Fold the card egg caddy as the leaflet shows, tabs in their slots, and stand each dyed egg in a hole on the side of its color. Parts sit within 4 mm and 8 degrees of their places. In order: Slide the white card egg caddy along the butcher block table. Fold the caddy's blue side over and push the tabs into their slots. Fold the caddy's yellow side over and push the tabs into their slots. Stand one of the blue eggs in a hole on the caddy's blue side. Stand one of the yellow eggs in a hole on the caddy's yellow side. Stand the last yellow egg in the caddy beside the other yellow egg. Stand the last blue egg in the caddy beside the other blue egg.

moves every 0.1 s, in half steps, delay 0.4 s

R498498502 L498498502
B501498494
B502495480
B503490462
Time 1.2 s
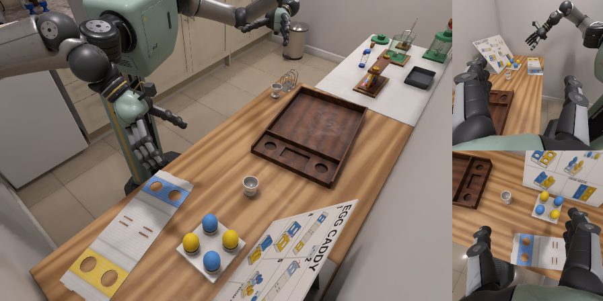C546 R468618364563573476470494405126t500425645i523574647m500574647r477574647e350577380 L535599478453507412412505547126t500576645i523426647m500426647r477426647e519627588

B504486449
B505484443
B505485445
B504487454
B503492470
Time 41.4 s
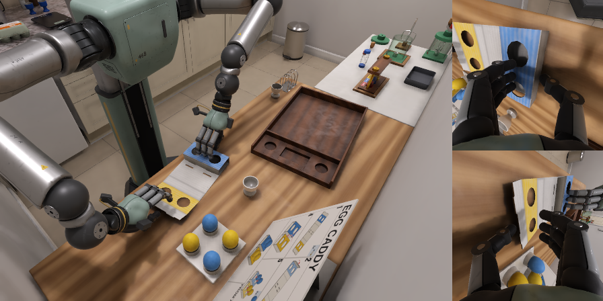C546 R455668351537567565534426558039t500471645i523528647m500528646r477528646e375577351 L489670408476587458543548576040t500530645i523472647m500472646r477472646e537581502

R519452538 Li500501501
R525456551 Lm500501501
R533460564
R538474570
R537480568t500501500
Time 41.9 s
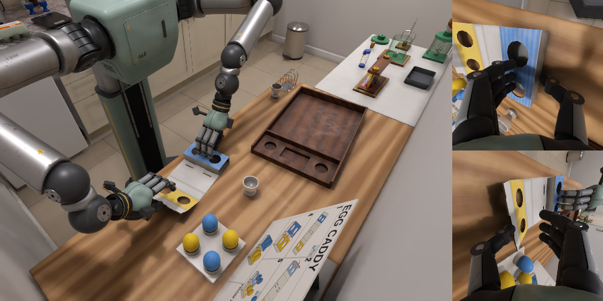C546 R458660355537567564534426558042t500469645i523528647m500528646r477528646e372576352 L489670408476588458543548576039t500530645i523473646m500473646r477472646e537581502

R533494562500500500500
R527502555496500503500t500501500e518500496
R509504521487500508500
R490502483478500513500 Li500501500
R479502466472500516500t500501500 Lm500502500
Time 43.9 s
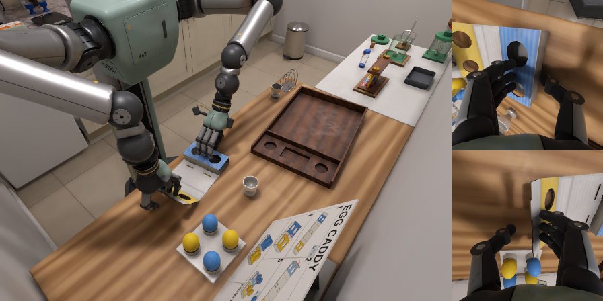C546 R457663355505599509550489586040t500470645i523528647m500528646r477528646e387558355 L490670408476587458543548576040t500530645i523472647m500472646r477472646e537581502

R501524504498500500500
R503548508496500503500
R506550517489500508500
R513534524481500511500
R511520523477500511500 Lm500501500
R509512519477500511500t500503500
R509506521474500516500m500505503
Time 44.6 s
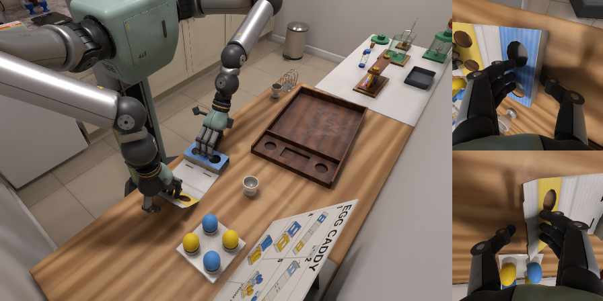C546 R458669355504600508550491586040t500470645i523528647m500528646r477528646e390559355 L489670408476588458543548576040t500530645i523472646m500472646r477472646e537581502

R511502525474500516500t500509499m500507504e589494520
R514500530483500510500t500510498m500511504e562510510 Lm500501501
R514500532t500511498m500513504e537512505 Li500500501
R514502528506500497500t500511498m500513503r500503501 Lm500500501
R511502523517500490500t500511498i500505501m500512503
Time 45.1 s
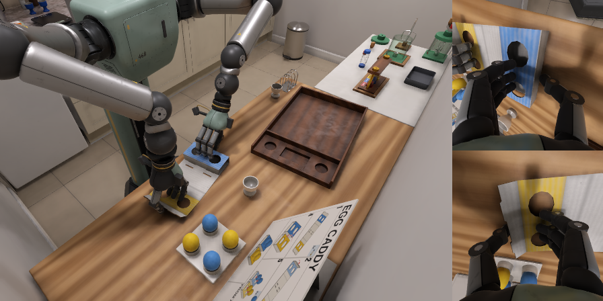C546 R460673359493599487549515586040t500463646i523528647m500521644r477528646e409555358 L489670408476588458543548576039t500530645i523473646m500472646r477472646e537581502

R508502517526500484500t500512498i500504501m500511502r500503501
R506502515530500484500i500502500r500501500e439518480 Lm500500501
R506504511530498484500t500513497i500499500m500504500e441520482
R505506507528498482500i500499500m500498499 Li500499501
R503508504522500485500m500494499
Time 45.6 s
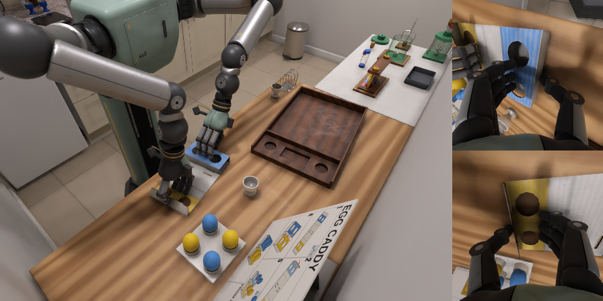C546 R463673364492599485549517585044t500467645i523527647m500528647r477528646e413557358 L490670408476588458543548576039t500530645i523472646m500472646r477472646e537581502

R501510504519500489500m500494499
hold
Rt500507500 Lm500499501
Rt500506500
Li500498501
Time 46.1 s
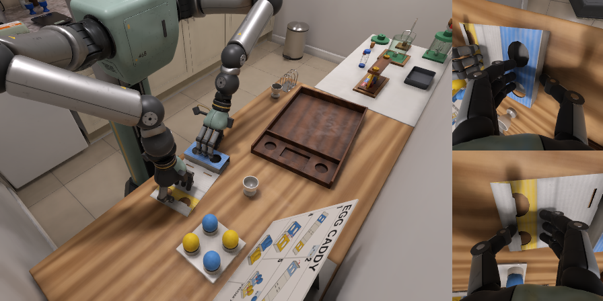C546 R464673366505600508549490586043t500472644i523528647m500532647r477528647e397562353 L490670408476588458543548576039t500530645i523473647m500473647r477472646e537581502

Rt500506501 Lm500499501
R504514512508500497500t500505501
R504516514509500495500 L498508502
hold
R504518512
